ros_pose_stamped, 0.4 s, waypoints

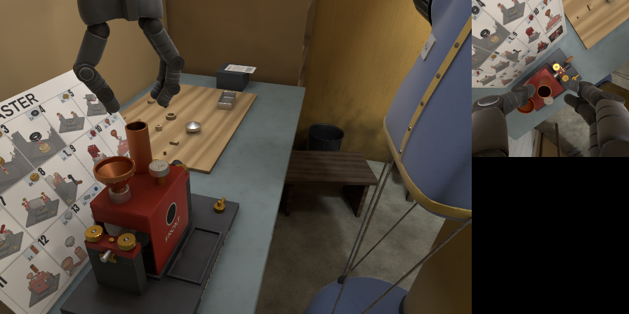R 658 216 1086, -1 -1 -100, -75 -66 2, 55, tips 0 -40 176, 15 37 178, -15 38 178. Camera 419 674 1293, 13 -83 -55, -98 -18 3
pose: {position: {x: 0.6580, y: 0.2158, z: 1.0856}, orientation: {x: 0.912, y: -0.411, z: -0.001, w: 0.008}}
gripper: {position: 0.0548}
thumb: {thumb_x: 0.0000, thumb_y: -0.0397, thumb_z: 0.1763}
index: {index_x: 0.0152, index_y: 0.0373, index_z: 0.1776}
middle: {middle_x: -0.0152, middle_y: 0.0378, middle_z: 0.1781}

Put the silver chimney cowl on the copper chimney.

pose: {position: {x: 0.6698, y: 0.0823, z: 1.0205}, orientation: {x: 0.889, y: -0.458, z: -0.001, w: 0.007}}
gripper: {position: 0.0549}
thumb: {thumb_x: 0.0000, thumb_y: -0.0398, thumb_z: 0.1763}
index: {index_x: 0.0152, index_y: 0.0383, index_z: 0.1775}
middle: {middle_x: -0.0152, middle_y: 0.0377, middle_z: 0.1780}
